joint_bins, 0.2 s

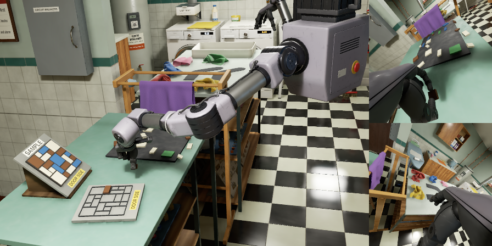R joints 65 23 87 23 -115 -1, 611 -426 402, 0 0 -100, 100 0 0, 96, tips 15 -12 123, 26 105 124, 5 106 125, -16 106 122, -40 102 103. L joints -9 72 87 97 -50 -43, 431 591 51, 0 1 -100, -87 48 0, 8, tips 15 -28 109, 22 -59 110, 5 -44 63, -12 -42 56, -28 -39 51. Torso joints 789. Base. Camera -742 1270 783, 72 -58 -39, -65 -76 -7

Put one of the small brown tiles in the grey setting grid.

128 128 128 128 128 128 255 128 128 128 128 128 128 128 128 128 128 128 128 128 128 128 144 124 88 149 103 81 0 128 128 128 128 128 128 128 128 128 128 128 128 128 128 128 128 128 128 128
